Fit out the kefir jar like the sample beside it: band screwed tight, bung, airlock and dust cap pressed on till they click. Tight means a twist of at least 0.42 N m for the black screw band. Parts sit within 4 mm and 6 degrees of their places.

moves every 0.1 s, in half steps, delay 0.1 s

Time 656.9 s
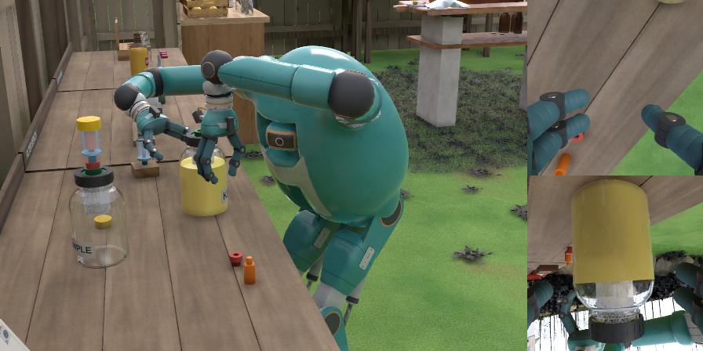C519 R442632676562546437572498569099t500440646i512555646m488556647e413610787 L476628611500600500571500570044t500531645i512470647m488471647e542577578

R470486559547538512500t500507500i500487500m500488500 L530550407498456500500
R463488566547538512500t500508500i500488500m500488500 L530550409500456500500
R456488573547538514500t500509500i500488500m500488500 L528550413500458500500
R453486579547538514500t500509500i500495500m500495500 L524550422498462500500e534506500
R453486583549538512500t500509500i500495500m500495500 L517546450498476500500
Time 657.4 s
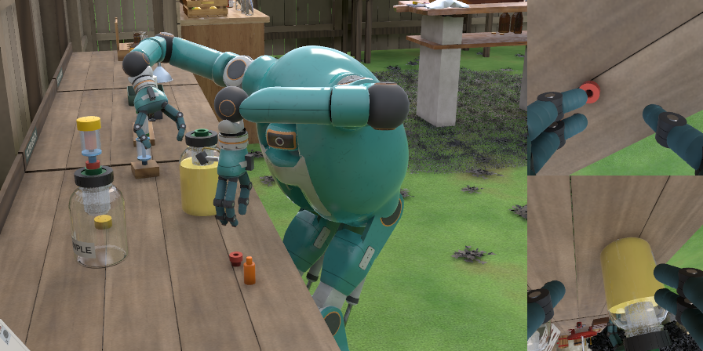C519 R431629693534577446592485537071t500451646i512538646m488539647e422584799 L484642586500600500537499593045t500532645i512469647m488469647e558582576

R453488585549538512500t500509500m500496500 L509538477
R449486582547540512500t500510500 L503524492
R449488582547540512500t500506499i500494499m500494499
R451492578549538512500t500502500i500499500m500499500
R457498569545534512500t500506499i500496500m500496500
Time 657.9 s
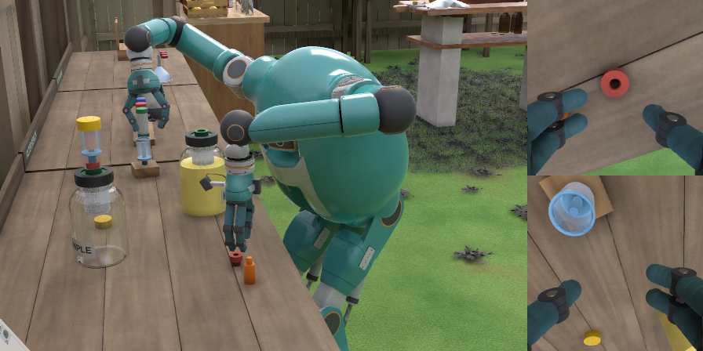C519 R417626717509597478599490494052t500464646i512532646m488533647e429574803 L486650579501600500527500596045t500532645i512469647m488469647e560584575

R470514546529522508500t500501500i500502500m500502500
R485528524514508504500t500501500i500502500
R495524509
Rm500501500
R500502500500500500500
